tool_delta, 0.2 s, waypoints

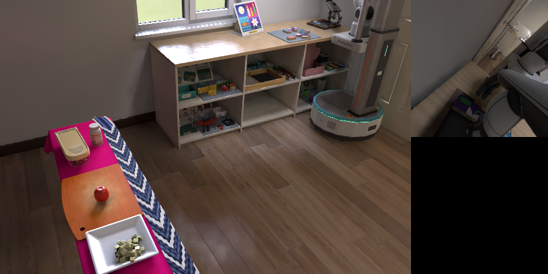R 1275 949 3575, 0 100 1, 54 0 -84, 76, tips 21 18 177, 34 115 178, 10 115 178, -14 58 87, -31 56 79. Base. Camera 1005, 0 54 84, 100 -1 0

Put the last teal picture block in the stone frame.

R483500489500500501514t500493500i500507500m499507500r500500503l500500504 B500500500
